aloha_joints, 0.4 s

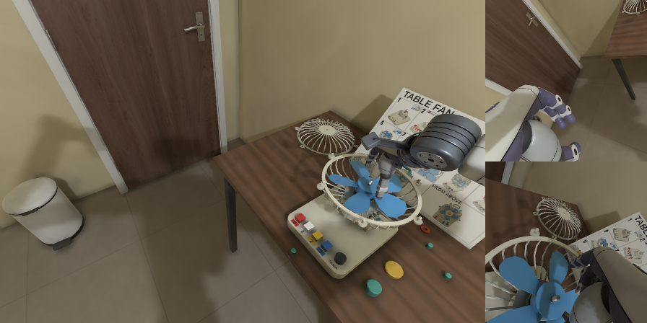R joints 83 56 -87 109 54 -68 60, 588 -239 198, 1 0 -100, 100 0 1, 72, tips 15 -12 123, 15 106 123, 6 44 75, -10 40 66, -21 39 59. L joints 90 119 -46 127 110 -87 15, 280 450 426, 0 -1 -100, -100 0 0, 26, tips 15 -26 124, 24 -67 126, 6 -67 125, -10 -40 66, -22 -39 59. Torso joints 682. Base. Head 10 44. Camera 131 14 638, 71 13 -69, 17 -98 0
[1.565, 2.069, -0.806, 2.221, 1.916, -1.524, 0.259, 0.28, 0.015, -0.026, 0.124, 0.024, -0.067, 0.126, 0.006, -0.067, 0.125, -0.010, -0.040, 0.066, -0.022, -0.039, 0.059, 1.450, 0.983, -1.510, 1.907, 0.945, -1.185, 1.042, 0.75, 0.015, -0.012, 0.123, 0.015, 0.106, 0.123, 0.006, 0.044, 0.075, -0.010, 0.040, 0.066, -0.021, 0.039, 0.059, 0.682, 0.000, 0.000, 0.000, 0.175, 0.764]

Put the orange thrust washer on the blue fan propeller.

[1.566, 2.070, -0.803, 2.222, 1.917, -1.525, 0.260, 0.28, 0.015, -0.026, 0.124, 0.024, -0.067, 0.126, 0.006, -0.068, 0.125, -0.010, -0.040, 0.066, -0.021, -0.039, 0.059, 1.472, 1.033, -1.491, 1.901, 1.017, -1.152, 0.925, 0.48, 0.015, 0.006, 0.121, 0.015, 0.088, 0.122, 0.007, 0.044, 0.074, -0.010, 0.041, 0.065, -0.021, 0.039, 0.059, 0.682, 0.000, 0.000, 0.000, 0.175, 0.764]
